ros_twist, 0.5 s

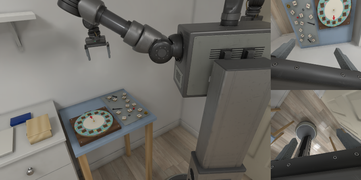R 453 -358 487, 0 0 -100, 0 -100 0, 110. L 360 579 428, 7 -4 -100, -10 99 -5, 110. Camera -621 376 755, 86 -1 -50, -3 -100 -4

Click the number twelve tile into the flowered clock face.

right_twist: {linear: {x: 0.000, y: 0.000, z: 0.000}, angular: {x: 0.00, y: 0.00, z: 0.00}}
right_gripper: {position: 0.110}
left_twist: {linear: {x: -0.085, y: 0.039, z: -0.234}, angular: {x: -0.14, y: -0.02, z: -0.07}}
left_gripper: {position: 0.110}
